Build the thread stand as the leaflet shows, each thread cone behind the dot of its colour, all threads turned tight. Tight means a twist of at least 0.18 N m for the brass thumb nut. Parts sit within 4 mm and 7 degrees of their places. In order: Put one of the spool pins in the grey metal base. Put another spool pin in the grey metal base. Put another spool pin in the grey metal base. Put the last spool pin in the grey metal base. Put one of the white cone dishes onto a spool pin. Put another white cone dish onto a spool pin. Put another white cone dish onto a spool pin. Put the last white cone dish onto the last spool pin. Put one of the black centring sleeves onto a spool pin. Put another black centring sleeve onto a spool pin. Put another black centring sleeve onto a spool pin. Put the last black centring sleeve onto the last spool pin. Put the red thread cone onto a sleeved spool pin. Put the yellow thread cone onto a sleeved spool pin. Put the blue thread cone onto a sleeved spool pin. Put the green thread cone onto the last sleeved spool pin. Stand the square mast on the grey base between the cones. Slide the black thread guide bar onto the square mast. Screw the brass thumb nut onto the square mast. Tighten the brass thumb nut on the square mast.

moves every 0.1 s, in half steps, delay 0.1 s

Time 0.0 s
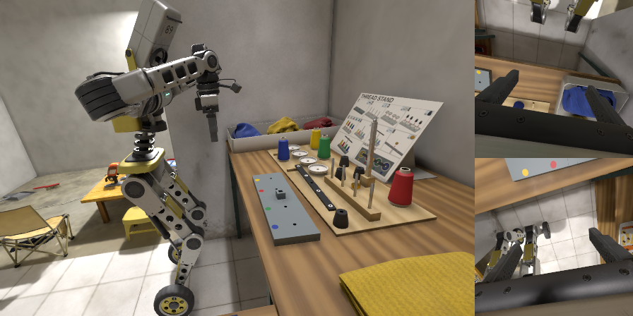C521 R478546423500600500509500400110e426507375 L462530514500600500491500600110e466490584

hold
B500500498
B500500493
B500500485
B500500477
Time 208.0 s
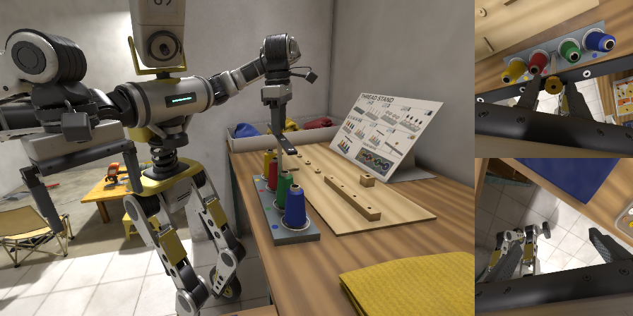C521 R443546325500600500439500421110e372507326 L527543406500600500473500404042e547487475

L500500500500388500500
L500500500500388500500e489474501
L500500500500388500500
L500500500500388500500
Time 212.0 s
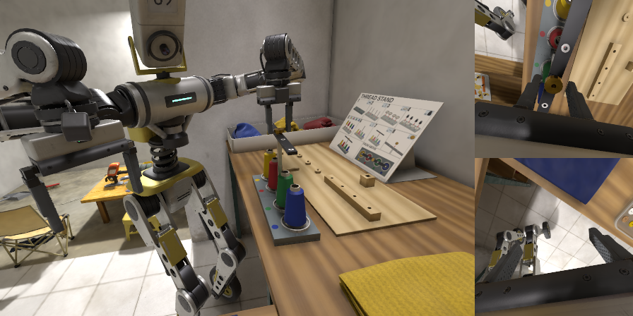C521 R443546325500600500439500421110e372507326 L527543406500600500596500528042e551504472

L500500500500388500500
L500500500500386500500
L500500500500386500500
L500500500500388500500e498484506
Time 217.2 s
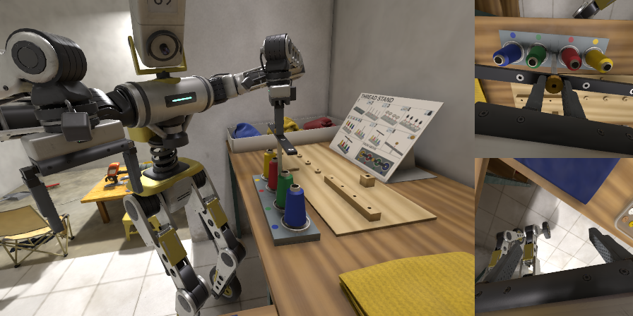C521 R443546325500600500439500421110e372507326 L527543406500600500528500596027e551501472

L500500500500612500500
L500500500500612500500
L500500500500612500500
L500498500500614500500
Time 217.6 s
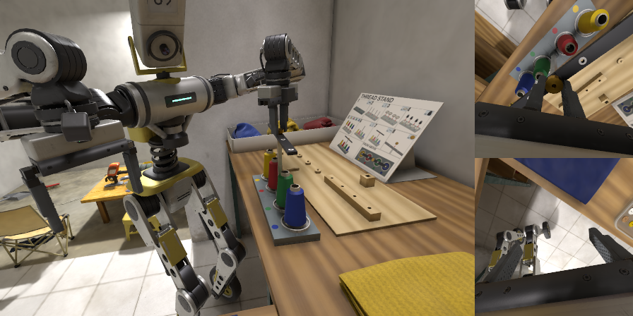C521 R443546325500600500439500421110e372507326 L527543406500600500589500545027e551503472

L500498500500598500515
L500498500500520500500
L500500500500438500500e499486507
L500500500500396500500
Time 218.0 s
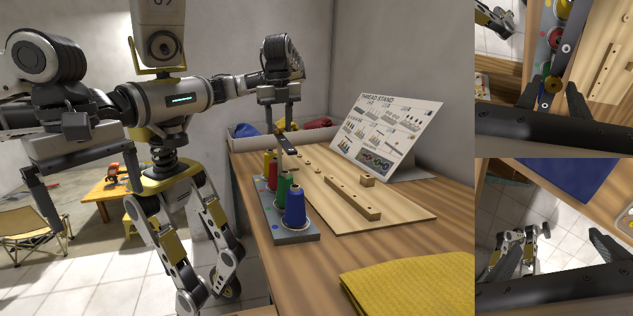C521 R443546325500600500439500421110e372507326 L527543406500600500596500528042e551504472

L500500500500388500500
L500500500500388500500
L500500500500386500500
L500500500500386500500e498484506
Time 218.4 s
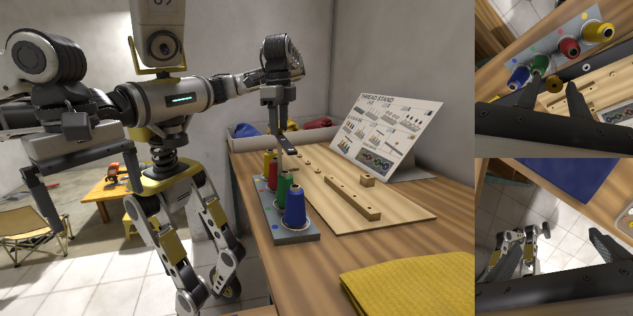C521 R443546325500600500439500421110e372507326 L527543406500600500544500590042e551501472

L500500500500388500500
L500500500500388500500
L500500500500388500500
L500500500498388499500e496482507
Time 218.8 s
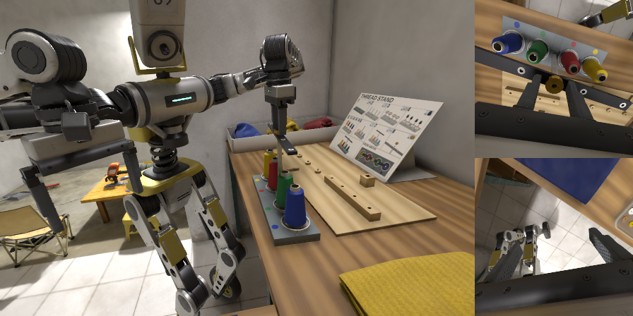C521 R443546325500600500439500421110e372507326 L527543406500600500464500593042e550498473

L500500500500388500500
L500500500500386500500
L500500500500386500500
L500500500500388500500e496484505
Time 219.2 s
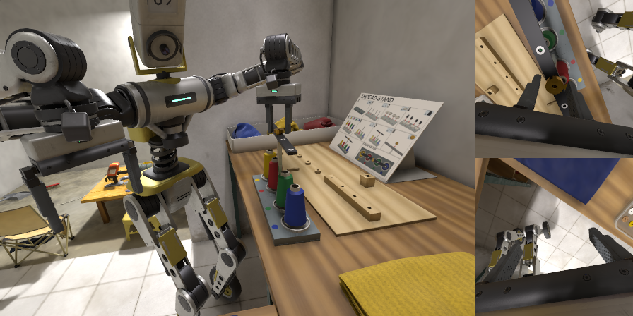C521 R443546325500600500439500421110e372507326 L527543406500600500406500535042e550495474

L500500500500388500500
L500500500500388500500
L500500500500388500500e493480505
L500500500500388500500
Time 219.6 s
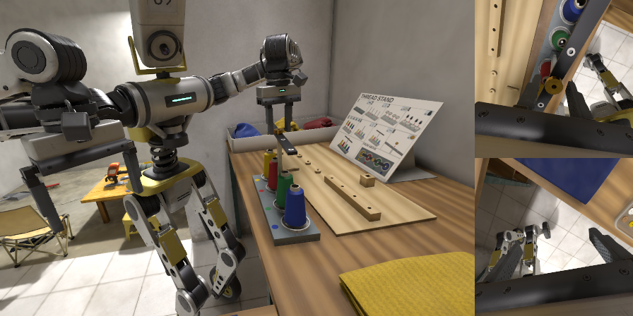C521 R443546325500600500439500421110e372507326 L527543406500600500411500455042e549491474

L500498500500388500500
L500500500500388500500
L500500500500386500500
L497500500500388500500e490474502
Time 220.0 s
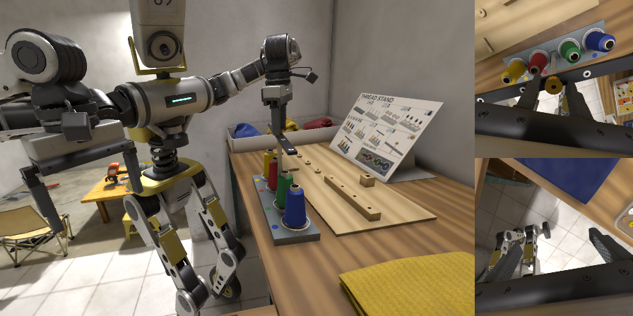C521 R443546325500600500439500421110e372507326 L527543406500600500473500404042e547488475

L500500500500388500500
L500500500500388500500
L500500500500388500500
L500500500500388500500
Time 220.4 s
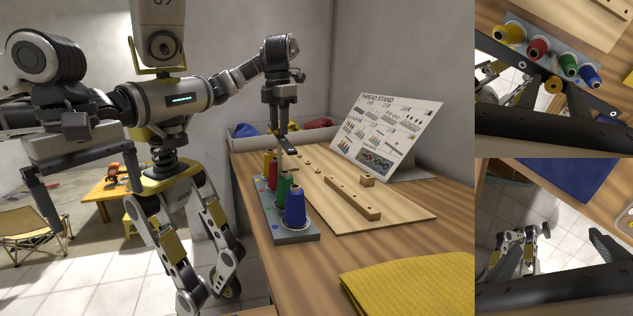C521 R443546325500600500439500421110e372507326 L527543406500600500553500415042e545483475

L500500500500394500500
L500500500500432500500
hold
hold
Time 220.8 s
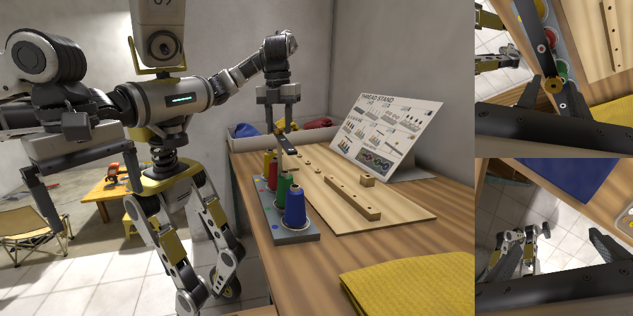C521 R443546325500600500439500421110e372507326 L527543406500600500587500451042e544481476

hold
L500500500500542500460e501502498
L500500500500586500460
L500500500500604500470
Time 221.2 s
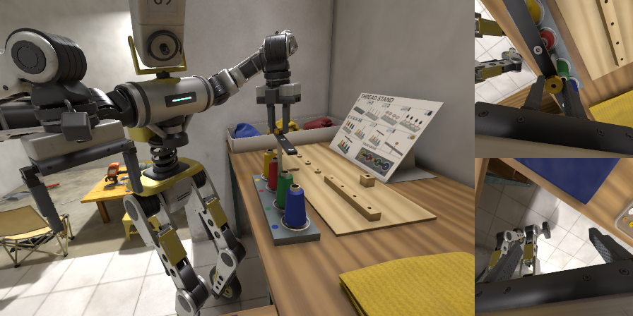C521 R443546325500600500439500421110e372507326 L527543406500600500569500427026e545482475

L500500500500604500500
L500500500500604500500
L500500500500606500500
L500500500500606500500e505514497
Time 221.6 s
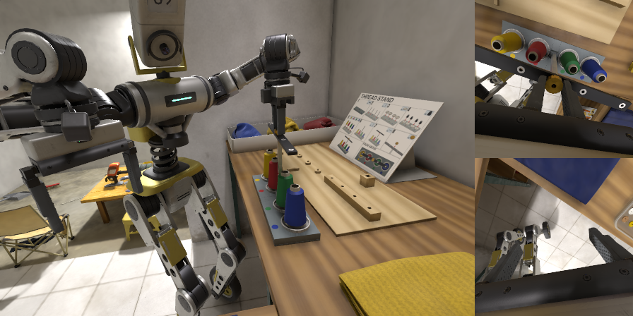C521 R443546325500600500439500421110e372507326 L527543406500600500498500400026e547487475

L500500500500604500500
L500500500500604500500
L501500498500606500500
L501500498500606500500
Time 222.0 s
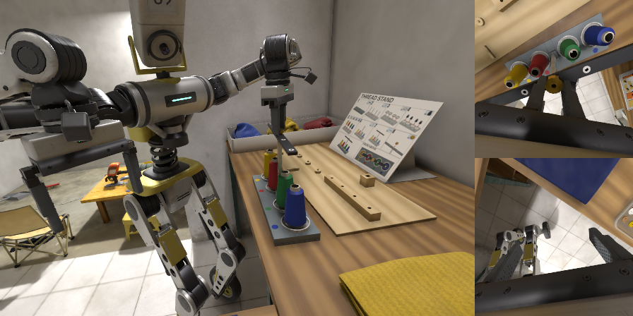C521 R443546325500600500439500421110e372507326 L527543406499600500429500430026e548490475

L500500500498604499500
L500500500498604499500e503510500
L500500500500606500500
L500500500500606500500
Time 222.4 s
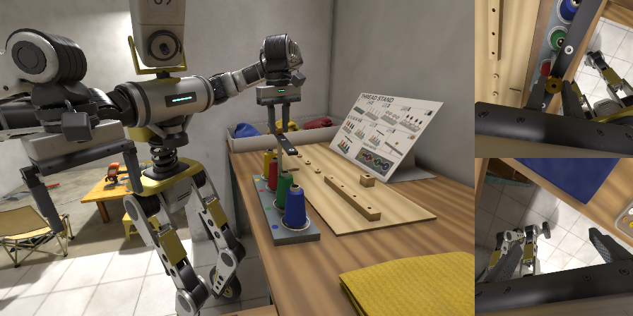C521 R443546325500600500439500421110e372507326 L527543406500600500400500499026e549493474

L500500500498604499500
L500500500498604499500
L501498498500604500500e503510497
L501500498500606500500
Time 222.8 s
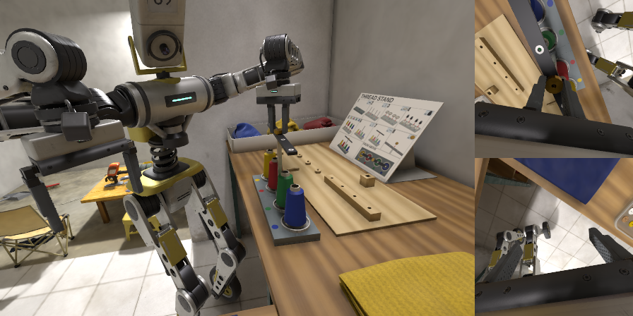C521 R443546325500600500439500421110e372507326 L527543406500600500428499569026e550497473

L500500500498606499500
L500500500498604499500
L501500498498604499500e501508498
L501500498500606500500
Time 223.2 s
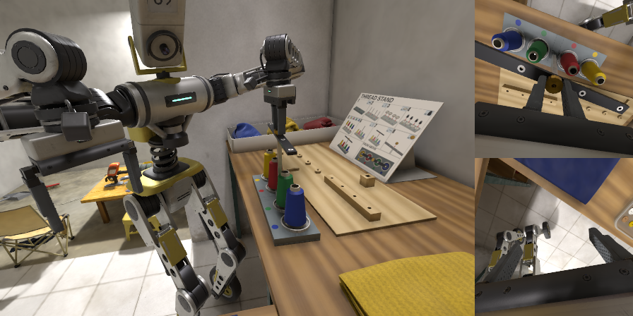C521 R443546325500600500439500421110e372507326 L527543406500600500497500600026e551500473

L500498500498606499500
L500498500498606499500
L500498500500606500500
L500500500500608500500e501510496
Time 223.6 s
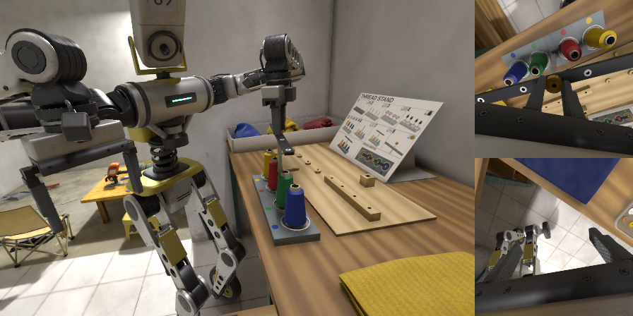C521 R443546325500600500439500421110e372507326 L527543406500600500566500575027e551503472

L500500500500602500500
L499500502500566500500
hold
hold
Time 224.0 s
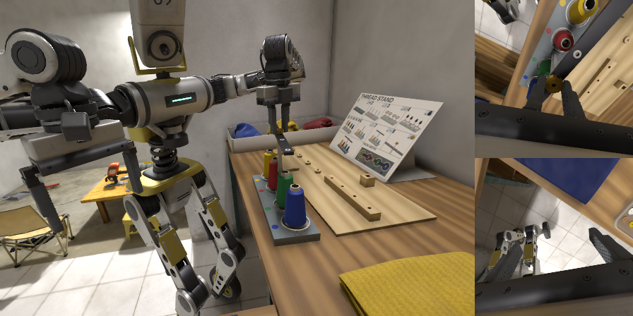C521 R443546325500600500439500421110e372507326 L527543406500600499593500537026e551504472

hold
L500500500500526500500
L500500500500544500500
L500500500500534500500
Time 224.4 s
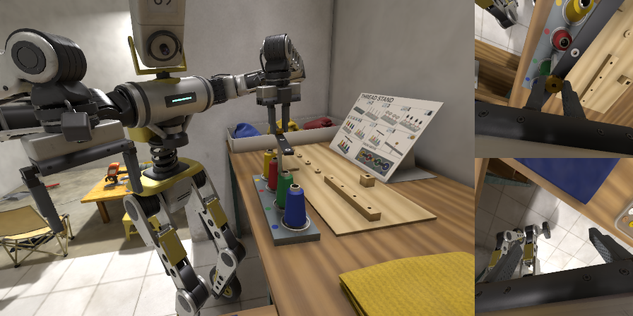C521 R443546325500600500439500421110e372507326 L527543406500600499598500522027e551505472

hold
hold
L500500500500490500500
L500500500500480500500
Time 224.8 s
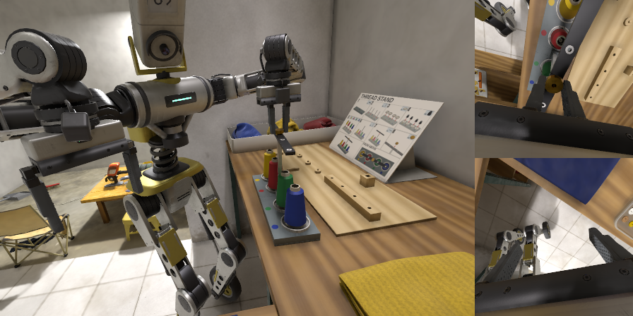C521 R443546325500600500439500421110e372507326 L527543406500600499598500519027e552505472

L500500500500484500500
hold
hold
L502500501500500500515
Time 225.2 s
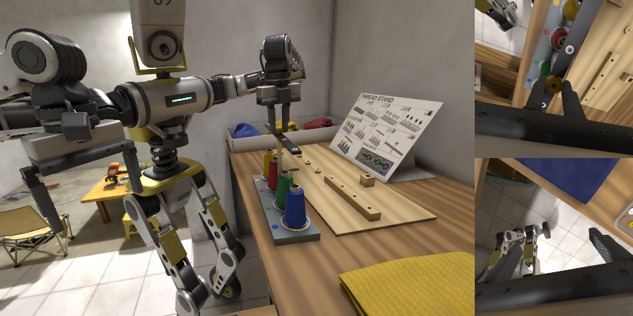C521 R443546325500600500439500421110e372507326 L527543406500600499597500526027e552505472

hold
hold
hold
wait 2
L497472500
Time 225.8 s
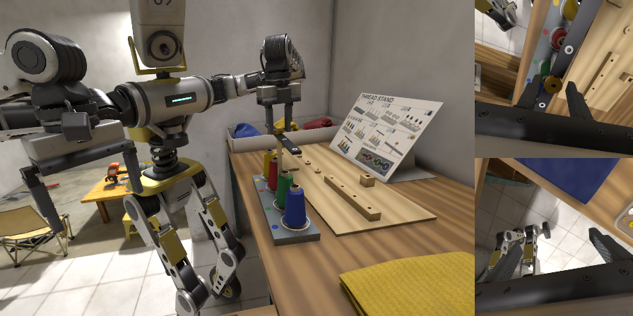C521 R443546325500600500439500421110e372507326 L527543406500600499597500526042e552505472

L496446502e492454501
L483428511e486436507
L465428526e483432514
L444442542e484442523
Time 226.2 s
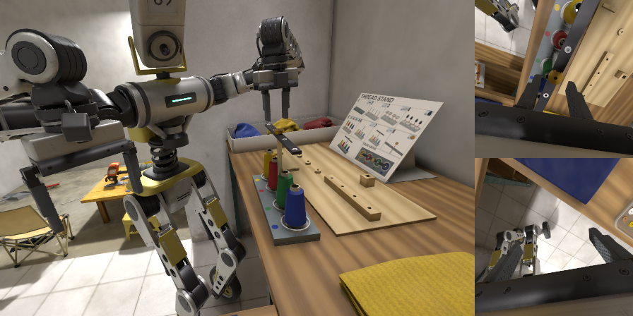C521 R443546325500600500439500421110e372507326 L523530408500600499597500526042e549493473

L431462551e485456524
L433476548e489472517
L448484537502500501500e493482512
L472494521
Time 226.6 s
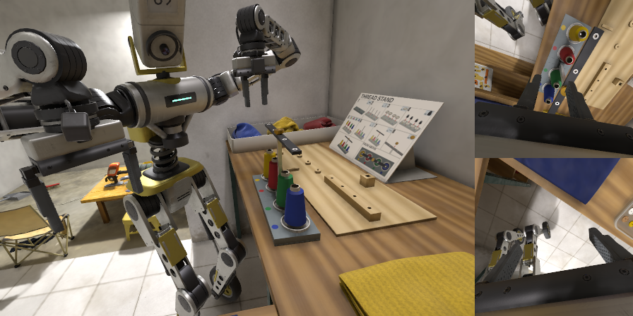C521 R443546325500600500439500421110e372507326 L510523418500600499597500526042e547486478

hold
L500500500
L500500500
hold
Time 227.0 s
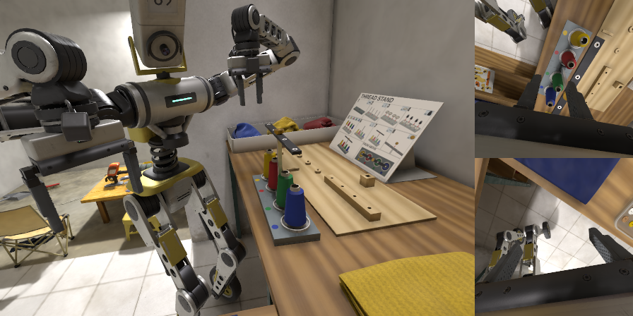C521 R443546325500600500439500421110e372507326 L509523419500600500597500526042e546486478

hold
hold
hold
hold
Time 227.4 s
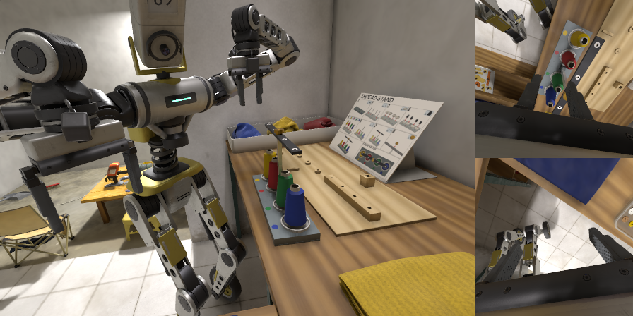C521 R443546325500600500439500421110e372507326 L509523419500600500597500526042e547486478

hold
hold
hold
hold
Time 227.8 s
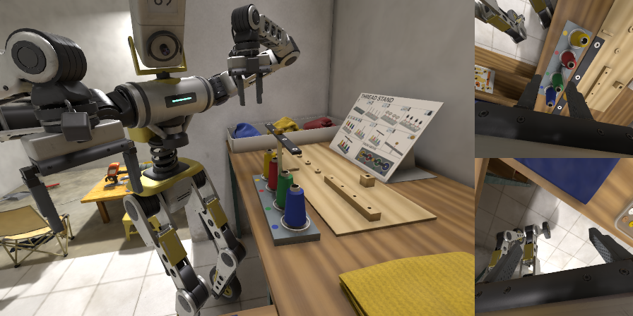C521 R443546325500600500439500421110e372507326 L509523419500600500597500526042e547486478

done
